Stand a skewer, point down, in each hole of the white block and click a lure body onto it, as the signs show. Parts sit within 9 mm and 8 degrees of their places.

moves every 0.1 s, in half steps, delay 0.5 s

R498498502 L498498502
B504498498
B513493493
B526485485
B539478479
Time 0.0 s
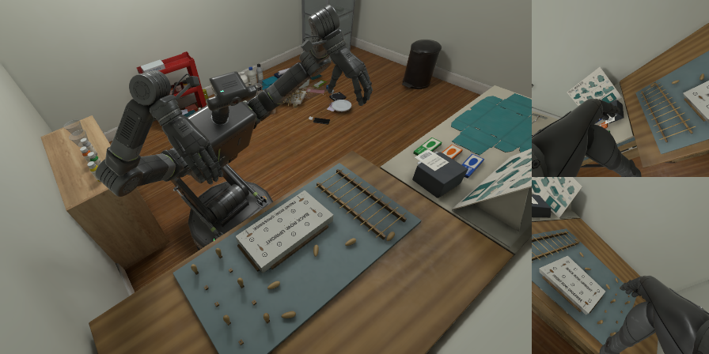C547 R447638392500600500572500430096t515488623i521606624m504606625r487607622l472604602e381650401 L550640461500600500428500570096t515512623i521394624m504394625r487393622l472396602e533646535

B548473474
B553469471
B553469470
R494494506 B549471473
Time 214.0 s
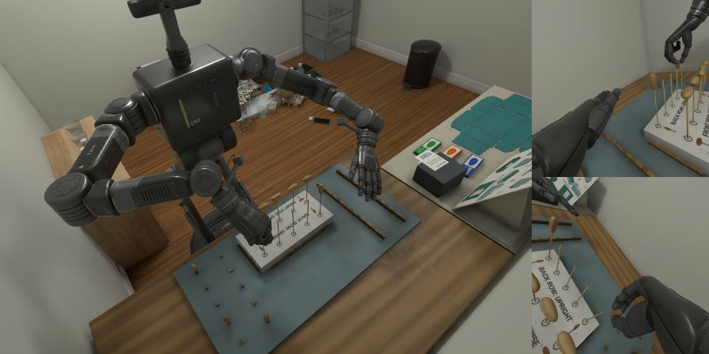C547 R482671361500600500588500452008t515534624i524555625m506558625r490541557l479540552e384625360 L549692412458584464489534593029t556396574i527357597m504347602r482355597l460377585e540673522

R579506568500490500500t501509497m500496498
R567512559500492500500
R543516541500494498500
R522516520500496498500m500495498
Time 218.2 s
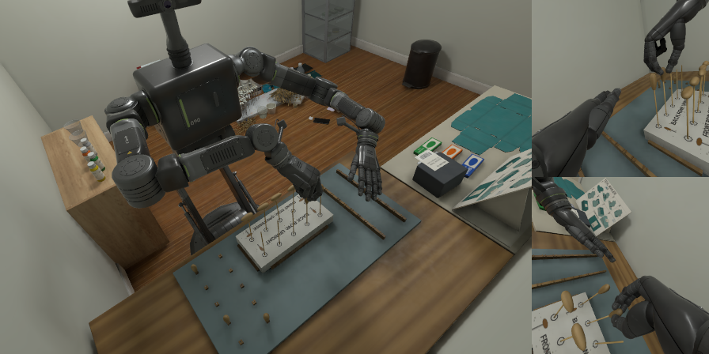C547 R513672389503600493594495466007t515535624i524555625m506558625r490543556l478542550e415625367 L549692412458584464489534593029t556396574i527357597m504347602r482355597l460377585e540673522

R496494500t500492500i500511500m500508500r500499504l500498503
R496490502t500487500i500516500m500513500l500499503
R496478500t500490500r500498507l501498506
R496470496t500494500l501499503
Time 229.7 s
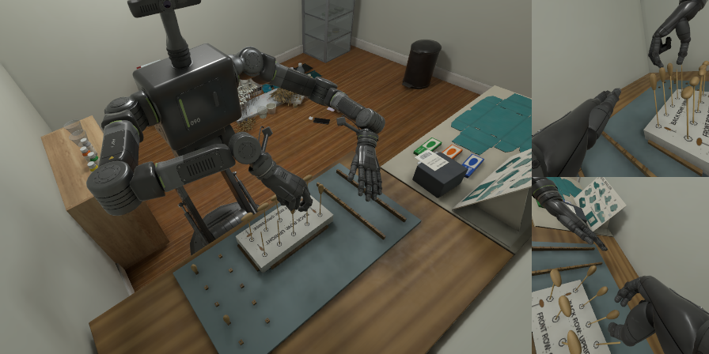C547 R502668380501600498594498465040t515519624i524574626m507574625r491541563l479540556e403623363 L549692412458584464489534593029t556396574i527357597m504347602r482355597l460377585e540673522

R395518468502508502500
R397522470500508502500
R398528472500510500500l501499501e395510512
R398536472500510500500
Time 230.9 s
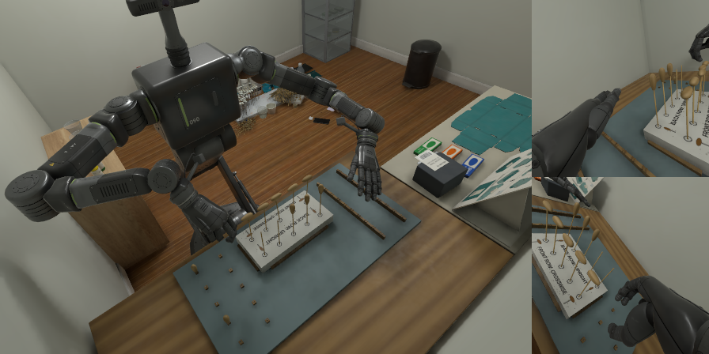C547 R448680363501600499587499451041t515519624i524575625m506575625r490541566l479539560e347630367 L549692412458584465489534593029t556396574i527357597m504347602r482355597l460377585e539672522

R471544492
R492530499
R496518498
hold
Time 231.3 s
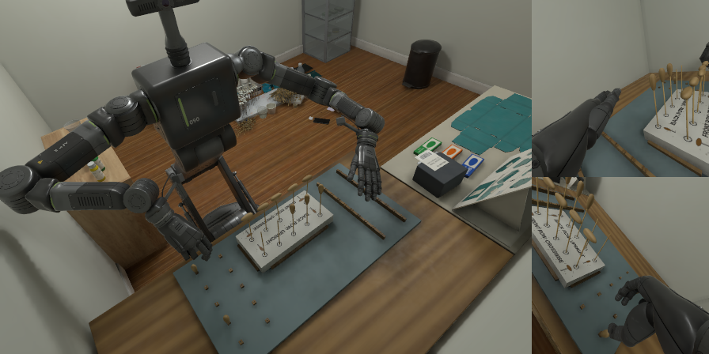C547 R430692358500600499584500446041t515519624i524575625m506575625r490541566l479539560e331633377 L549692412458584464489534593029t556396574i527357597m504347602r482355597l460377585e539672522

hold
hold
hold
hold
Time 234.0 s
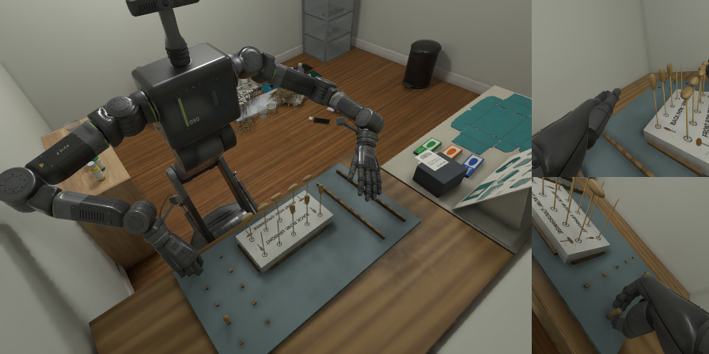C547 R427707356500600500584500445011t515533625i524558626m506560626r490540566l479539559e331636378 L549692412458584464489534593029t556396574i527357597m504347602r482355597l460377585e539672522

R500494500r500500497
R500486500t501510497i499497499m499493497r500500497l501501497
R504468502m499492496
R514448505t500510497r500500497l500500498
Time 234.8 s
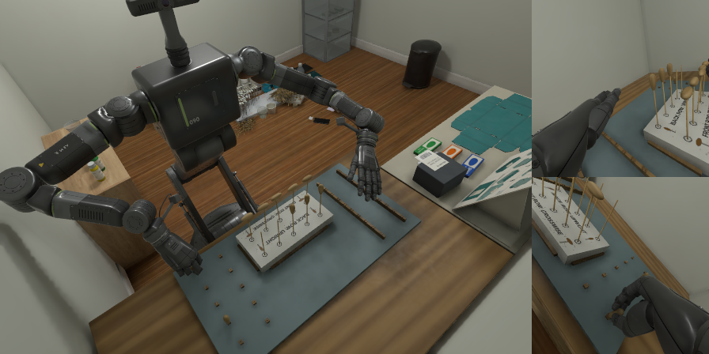C547 R427704356500600500584500445005t516536624i523553625m506560625r491540561l479540555e330635378 L549692412458584464489534593029t556396574i527357597m504347602r482355597l460377585e539672522

R594430523500494500500i499496499
R590430521500494500500
R590432523500492500500t499511497r500502499l500501499
R590432521498492500500
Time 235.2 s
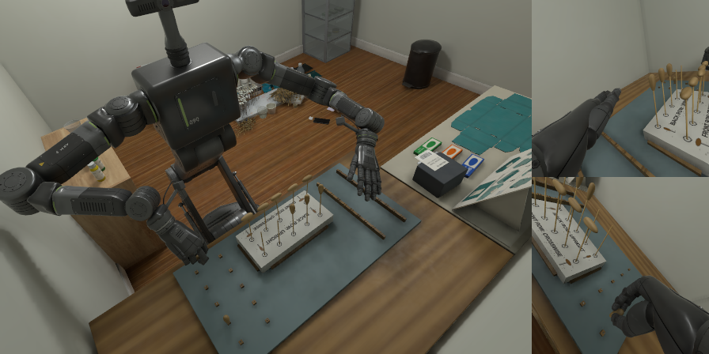C547 R438691359500600499585499448005t516536624i523553625m506559625r490540558l479540553e339633372 L549692412458584464489534593029t556396574i527357597m504347602r482355597l460377585e540673522

R594434523498492498500
R594438523498492498500
R598450525500490498500t499511496i500498499m500491496
R604470524500486500500e602478498
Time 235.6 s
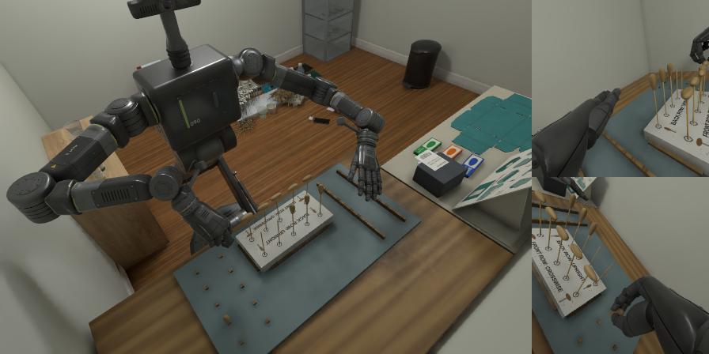C547 R457678363500600500588500452004t516537624i523552625m506560625r490541557l478541551e357629363 L549692412458584464489534593029t556396574i527357597m504347602r482355597l460377585e540673522

R592490521498486498500
R563504515498490498500
R533514510500494498500
R514510503
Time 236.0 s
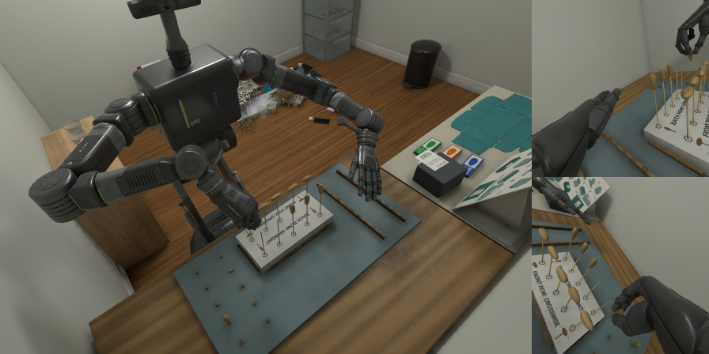C547 R477666367500600499591499458004t516537624i523552625m506560626r490543556l478542551e377623360 L549692412458584465489534593029t556396574i527357597m504347602r482355597l460377585e540673522

R504504502
hold
hold
hold
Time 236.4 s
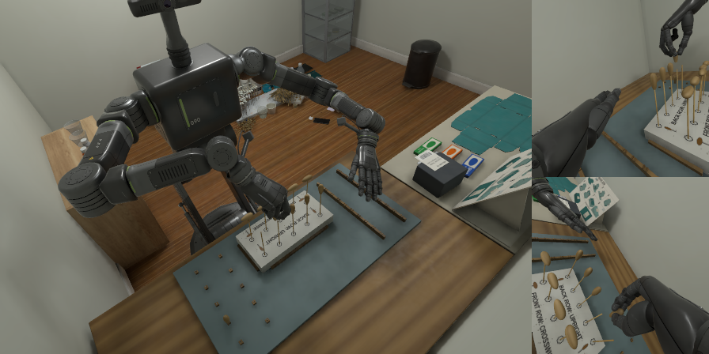C547 R492666371501600499594499465004t516537624i524552625m506560626r490543556l478542551e391622361 L549692412458584464489534593029t556396574i527357597m504347602r482355597l460377585e539672522

hold
hold
Rt498511496i499499500m500490495
R496498500
R494498500
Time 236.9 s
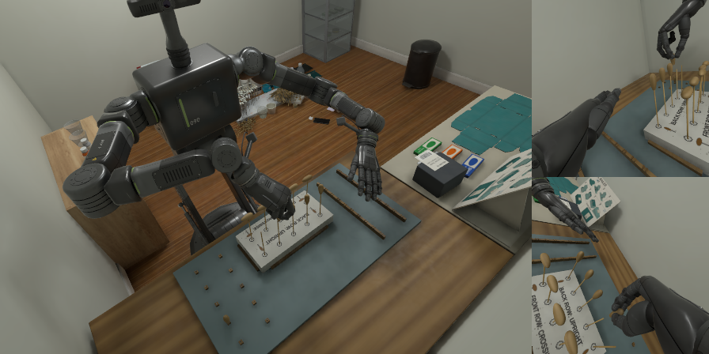C547 R493667371501600498594498465004t516537624i524552625m506560626r490543556l478542551e392623361 L549692412458584464489534593029t556396574i527357597m504347602r482355597l460377585e539672522

Rm500492496
hold
hold
R494502506494500500500i500499499m499490495
R493506513490500499500
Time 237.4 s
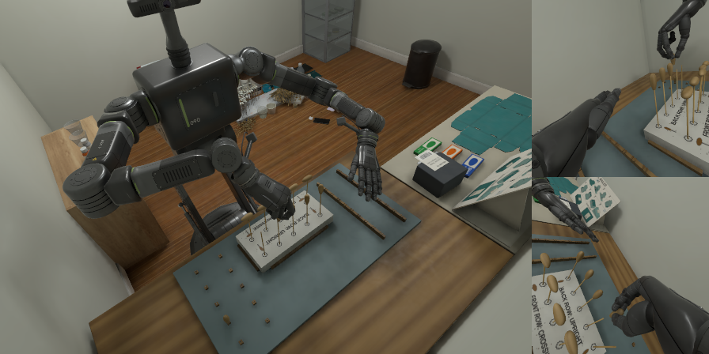C547 R492667371501600498594498465004t515537624i523552625m506560625r490543556l478542551e392623361 L549692412458584464489534593029t556396574i527357597m504347602r482355597l460377585e539672522

R493508517490500497500
R493506513492500497500
R495506510492500499500
R495506508494500498500
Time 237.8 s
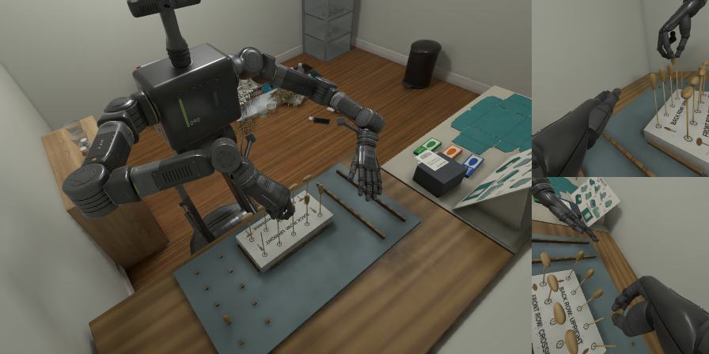C547 R492667371501600497594498465004t515537624i523552625m506560625r490543556l478542551e392623361 L549692412458584464489534593029t556396574i527357597m504347602r482355597l460377585e539672522

R496506506
R496504502t500511496i500500501
R496506500
R496506500
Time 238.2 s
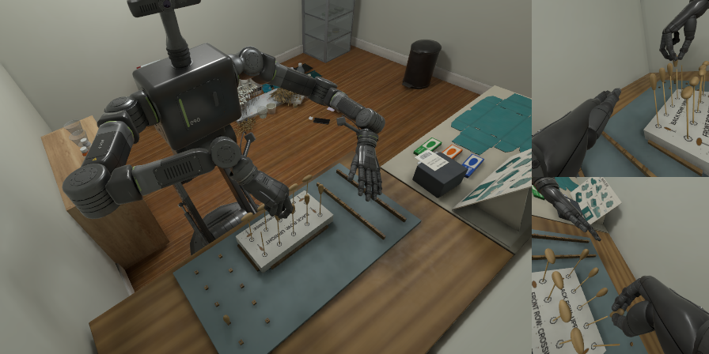C547 R491668373503600491594494465004t515537624i523552624m506560625r490543556l478542551e392623361 L549692412458584464489534593029t556396574i527357597m504347602r482355597l460377585e539672522

R498508500
R498504500
R494504494
R491502491
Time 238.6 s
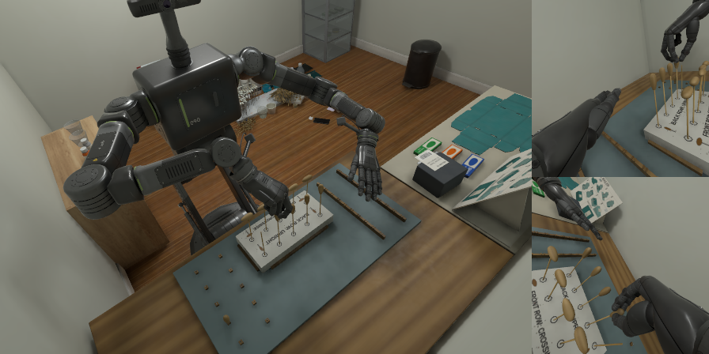C547 R491670374503599489594493466004t515537624i524553625m506560625r490543556l478542551e392624361 L549692412458584464489534593029t556396574i527357597m504347602r482355597l460377585e539672522

R491500493
hold
hold
hold
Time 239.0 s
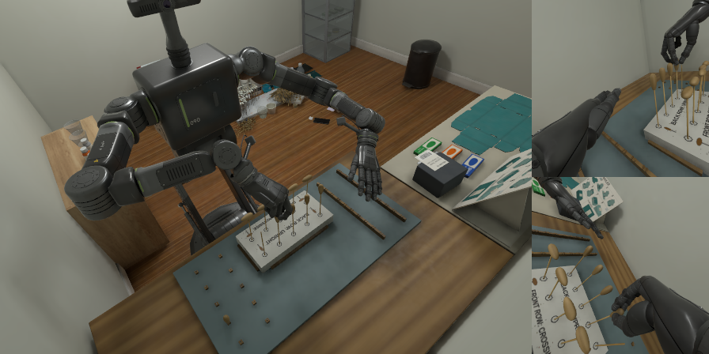C547 R491672374503599489594493466004t515537624i524553626m506560625r490543556l478542551e391625361 L549692412458584464489534593029t556396574i527357597m504347602r482355597l460377585e539672522

hold
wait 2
R498498500
Rt498510497i500499499m500490496
hold
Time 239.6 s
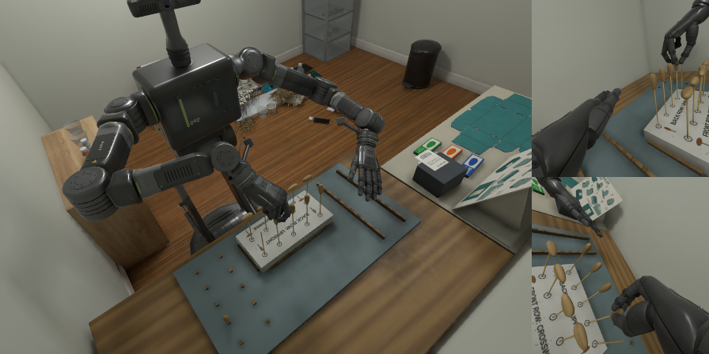C547 R490672373503599489594493466004t515537624i524553626m506560625r490543556l478542551e390625360 L549692412458584464489534593029t556396574i527357597m504347602r482355597l460377585e539672522

hold
R498496500t499505498m500495498
Rt501500500i500500501m499500500
Rt500499500i500501501m500501500
Rt500499500i500502500m500502500
R496496500t500498500i500503500m500502500
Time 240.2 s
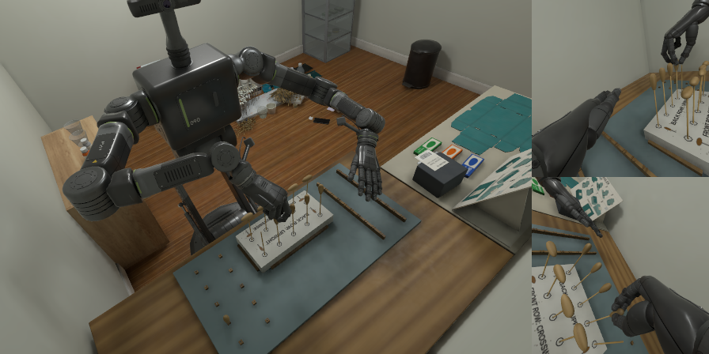C547 R490672373503599489594493466004t515537624i524552625m506560625r490543556l478542551e390625360 L549692412458584464489534593029t556396574i527357597m504347602r482355597l460377585e539672522

Rt500497500i500504500m500502500
R496494500t500492500i500513500m500508500r500500503l500499503
R498492502t500487500i500517500m501513500r500499504
R498480502t500488500i500516500r500498507l501498506
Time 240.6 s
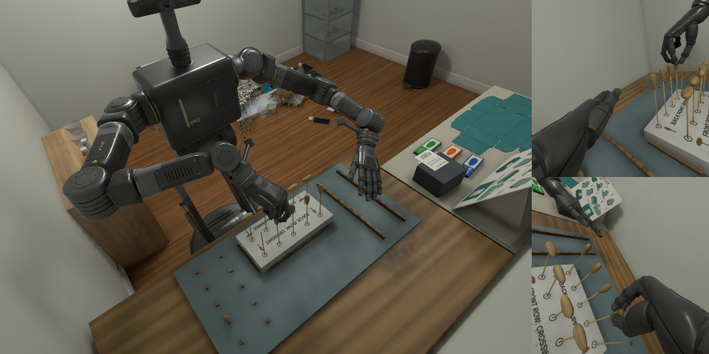C547 R490672373503599489594493466008t515535624i524553626m506562626r490543556l478542551e391625361 L549692412458584464489534593029t556396574i527357597m504347602r482355597l460377585e539672522

R494470496t500492500m500505500l500499504
R480476475500506500500r500501503l500500503
R464494451502512500500m500499500r500500502l500500502
R448518428504516500500r500500502
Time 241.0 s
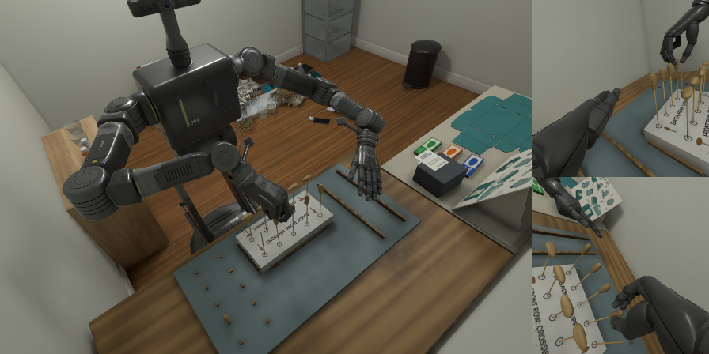C547 R490671373503599489594493466025t515528624i524565625m506570626r490542558l478541553e390624361 L549692412458584464489534593029t556396574i527357597m504347602r482355597l460377585e539672522

R439538414506520500500
R437550408506522502500r500499501l501500501
R439548410506520500500r500499501
R437548410504520500500
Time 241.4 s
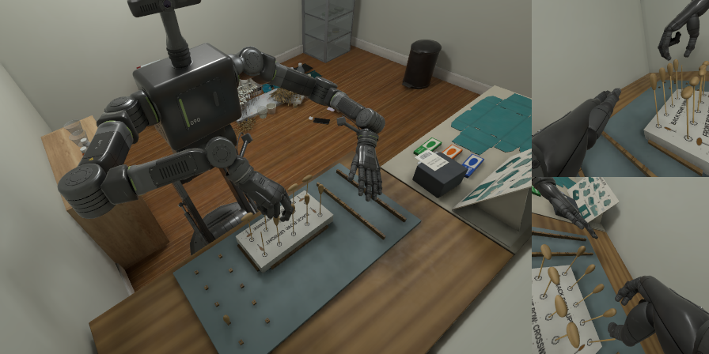C547 R487667368503599489592494462040t515520624i524574625m506575626r490542564l478540557e387623360 L549692412458584464489534593029t556396574i527357597m504347602r482355597l460377585e539672522

R437548410504522500500l500499501
R439548410506522502500e462514505
R439548410506520502500e464512507
R439548410504520500500e470514506
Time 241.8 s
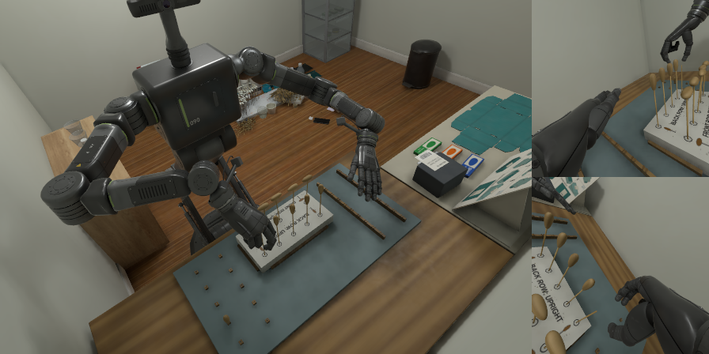C547 R476676351501600494586496449040t515520624i524574625m506574626r490540566l479540559e375628360 L549692411458584464489534593029t556396574i527357597m504347602r482355597l460377585e539672522

R444546418504520500500
R458550443502514500500
R478544470500508500500
R489532489
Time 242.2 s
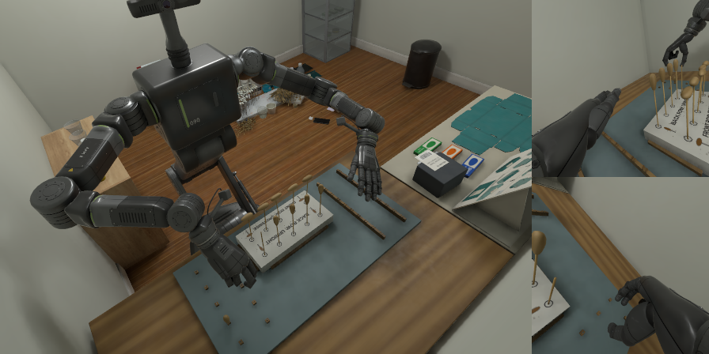C547 R463687332500600498578499437040t515520624i524574625m506574626r490540566l479539560e366632361 L549692412458584465489534593029t556396574i527357597m504347602r482355597l460377585e540673522

R496518496500502500500
hold
hold
hold
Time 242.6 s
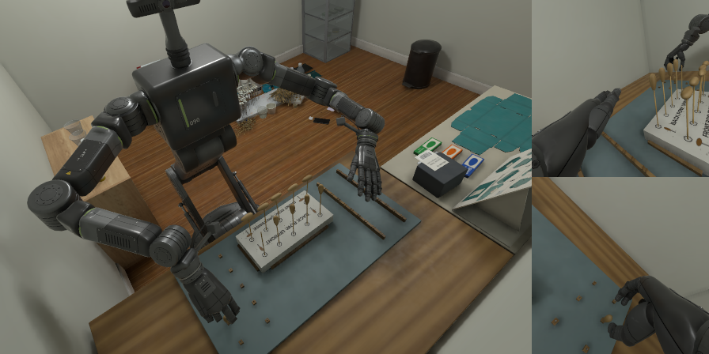C547 R455696320500600500571500430040t515520624i524574625m506574626r490540566l479539560e363635362 L549692411458584465489534593029t556396574i527357597m504347602r482355597l460377585e539672522

hold
hold
hold
R500498502
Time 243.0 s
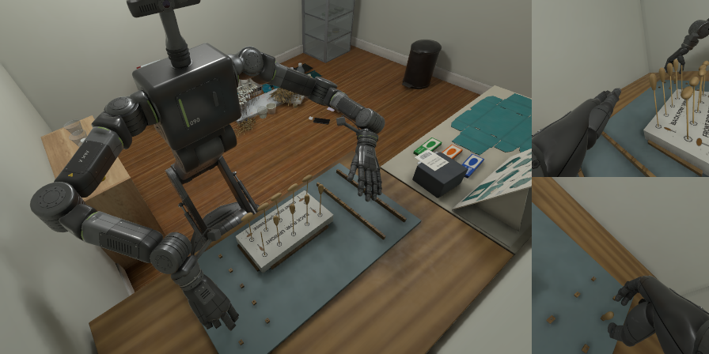C547 R454699319500600500570500429040t515520624i524574625m506574626r490540566l479539560e363637362 L549692411458584465489534593029t556396574i527357597m504347602r482355597l460377585e539672522

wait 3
R498516500t500505500i500495500m500494500
R498532498
R498540498t500505500i500495500m500494500
R500532500t500504500i500495500m500495500
R498518502t500504500
Rm500498499
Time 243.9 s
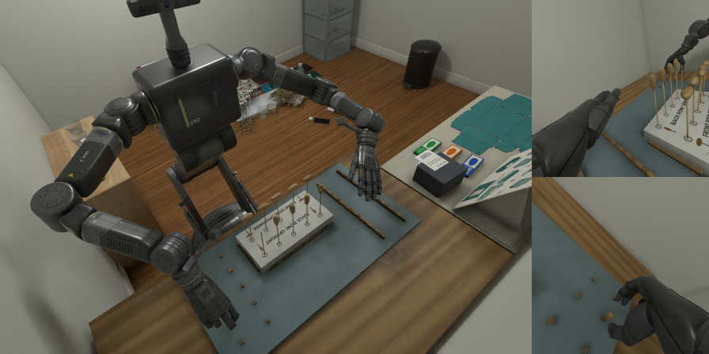C547 R454700319500600500570500429038t515520624i524573626m506573626r490540566l479539560e363637362 L549692412458584464489534593029t556396574i527357597m504347602r482355597l460377585e539672522

Rt500507498i499496499m500496498r500501498l500501498
Rt500501500i500499500m500500499r500501500l501500500
Rm500501500r500500501
Rt500501501i500496500m500497501l500500501
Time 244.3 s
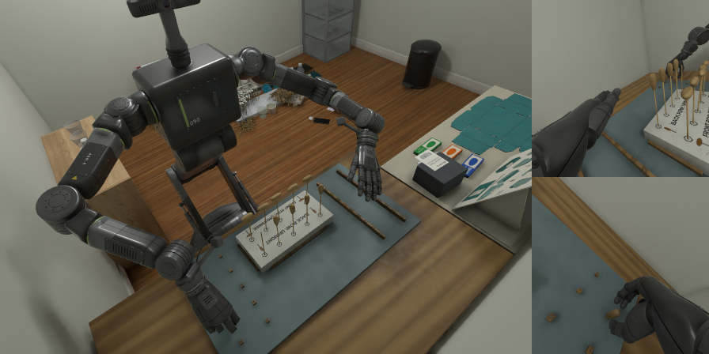C547 R454707319500600500570500429025t515526624i524566626m506566626r490540566l479539560e365640362 L549692411458584465489534593029t556396574i527357597m504347602r482355597l460377585e539672522

Rt500504500i500495500m500497501
Rt500505500i500495500m500496500
Rt500504500i500495500m500495500
Rt500504500i500495500m500495500
Rt500504500i500494500m500495500
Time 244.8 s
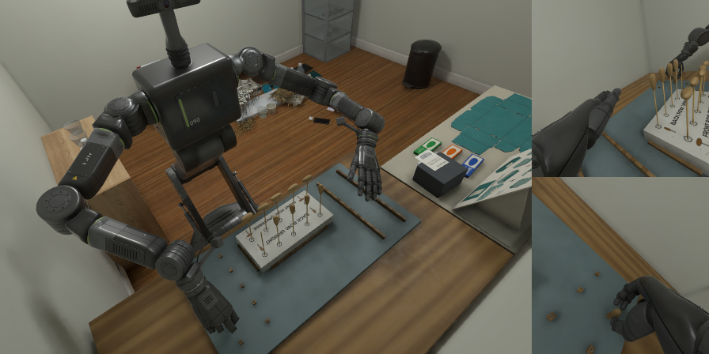C547 R454707319500600500570500429021t515529624i524564625m506565625r490540566l479539560e364640362 L549692412458584465489534593029t556396574i527357597m504347602r482355597l460377585e539672522

Rt500501500i500499500m500499500
Rt500506498i499497499m500498499r500500499l501500499
Rt501512496i499496498m500496498r500500497l501500497
Rt501514495i498494497m500495497
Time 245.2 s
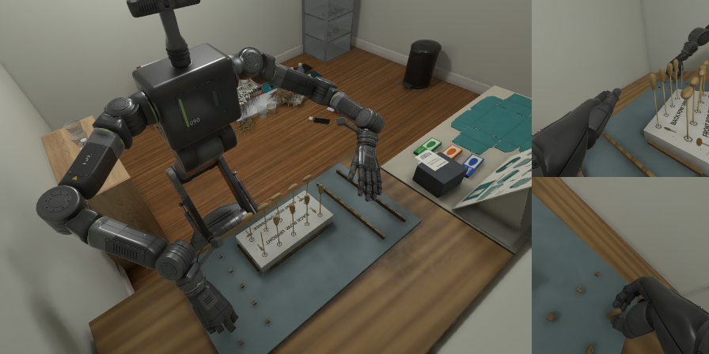C547 R454707319500600500570500429010t515534624i524558626m506559625r490540566l478539560e364640362 L549692412458584465489534593029t556396574i527357597m504347602r482355597l460377585e539672522

R500494502m500494497r500500497l501500497
R500486502t501513496i498492497m499493497r500500497l501500497
R502468506500498500500r500500497
R505450512r500500497l500500498
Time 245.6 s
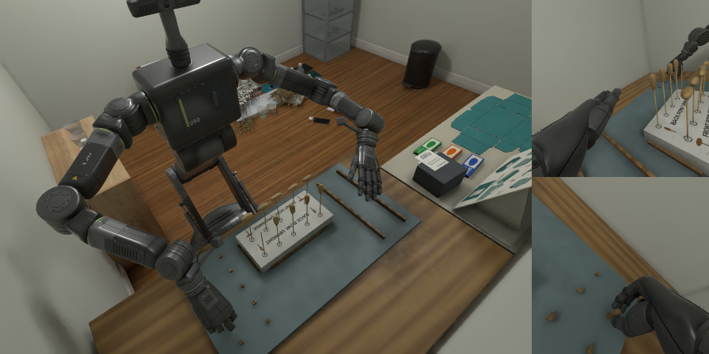C547 R454707319500600500570500429008t515534625i524557626m506558626r490540566l479539559e364640362 L549692412458584465489534593029t556396574i527357597m504347602r482355597l460377585e539672522

R514436529500492500500r500500497l500500498
R530434552500484500500
R541436571500480500500r500501498l500501498
R546436579500478500500
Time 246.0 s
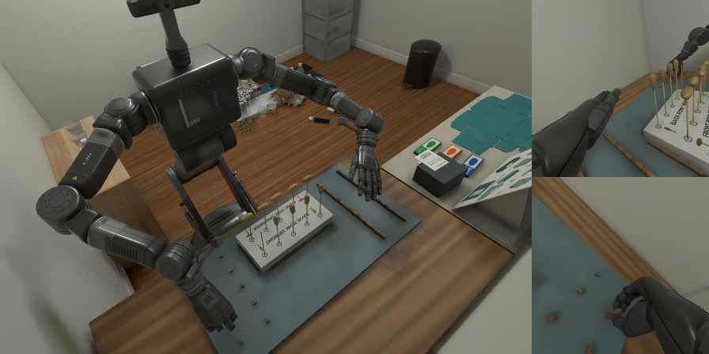C547 R454705319500600500570500429007t515535624i523557625m506557625r490540562l480539555e364639362 L549692411458584465489534593029t556396574i527357597m504347602r482355597l460377585e539672522

R546436579500478500500
R544436577500478500500r499501499l500501499
R544436577500478500500e532468496
R544436579500478500500
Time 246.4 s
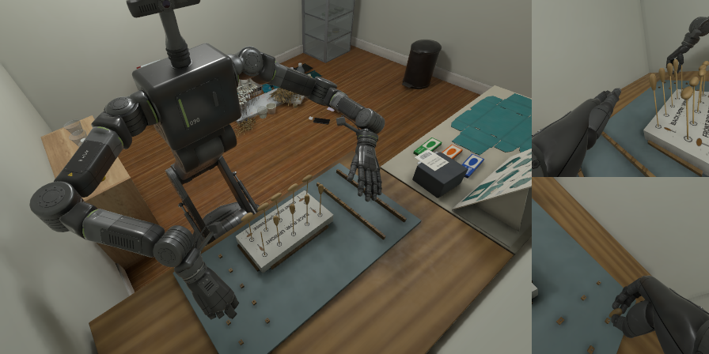C547 R459693326500600500576500435007t515535624i523556625m506557625r491540559l479539553e364634362 L549692411458584465489534593029t556396574i527357597m504347602r482355597l460377585e539672522

R544434579500478500500r500501499l500501499
R544438577500478500500
R537448565500480498500
R526472546500486500500
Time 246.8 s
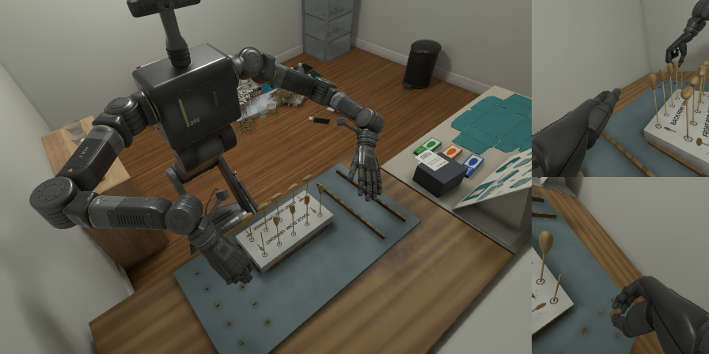C547 R468681342500600499585500447007t515535624i523556625m506557625r490541557l479541552e369629361 L549692412458584465489534593029t556396574i527357597m504347602r482355597l460377585e539672522

R514490527500492500500
R505500514
R500500506
hold
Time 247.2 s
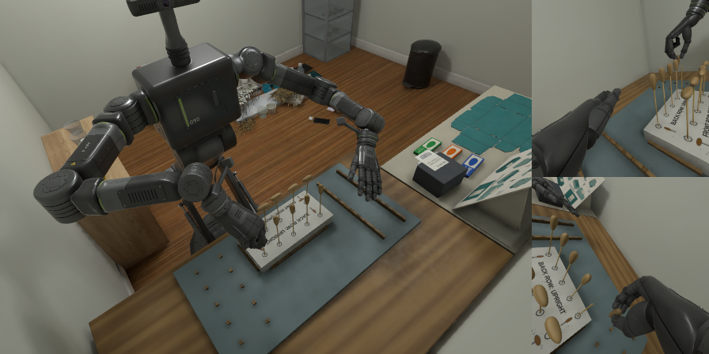C547 R478668357500600499592500461007t515535624i523556625m506557625r490542556l478542551e377624360 L549692412458584465489534593029t556396574i527357597m504347602r482355597l460377585e539672522

hold
hold
hold
hold
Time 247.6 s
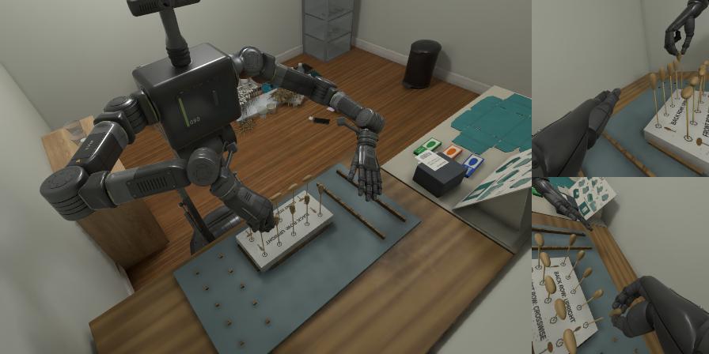C547 R481666362500600499594499465007t515535624i523556625m506557625r490542556l478542551e379623360 L549692412458584464489534593029t556396574i527357597m504347602r482355597l460377585e539672522

R496498498
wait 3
R494504506500500498500
R493508513
R491510513502500498500
R493506511
